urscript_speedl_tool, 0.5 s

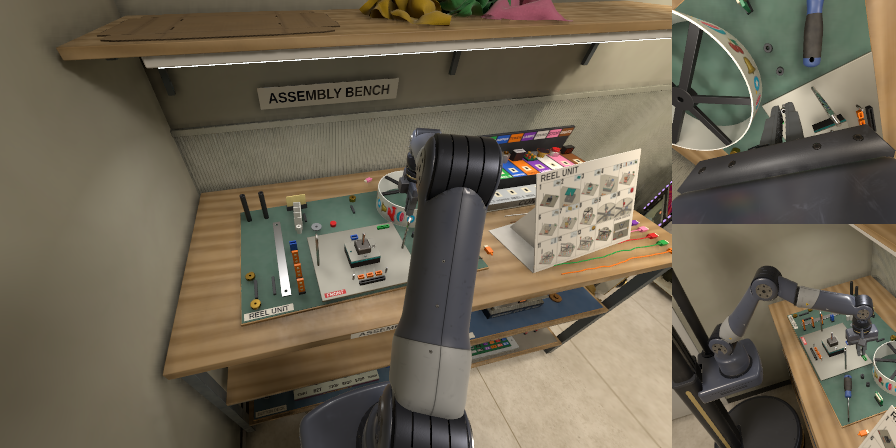R 225 556 633, 0 100 1, 6 1 -100, 8. Base. Camera 688, 0 70 72, 100 0 0

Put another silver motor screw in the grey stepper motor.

speedl(in_tool([-0.238, 0.092, -0.082, -0.01, 0.00, -0.23]), a=5)
rq_move(255)
set_base([0.000, 0.000, 0.000])
